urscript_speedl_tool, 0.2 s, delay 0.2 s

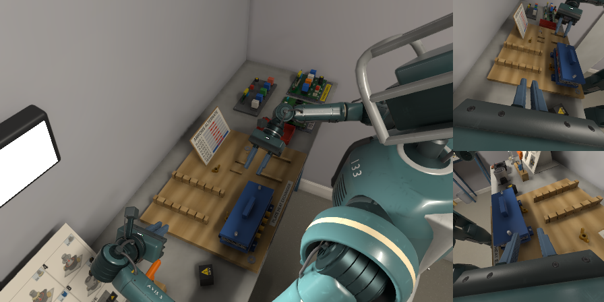R 106 826 745, -47 57 -67, -82 0 57, 36. L -155 782 489, 34 56 75, 91 0 -42, 10. Base. Camera 946, 2 71 71, 100 -2 0

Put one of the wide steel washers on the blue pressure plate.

speedl(in_tool([-0.169, 0.130, -0.118, -0.23, 0.02, 0.12]), a=5) # right
rq_move(172) # right
speedl(in_tool([0.000, 0.000, 0.000, 0.00, 0.00, 0.00]), a=5) # left
rq_move(232) # left
set_base([0.000, 0.000, 0.00])
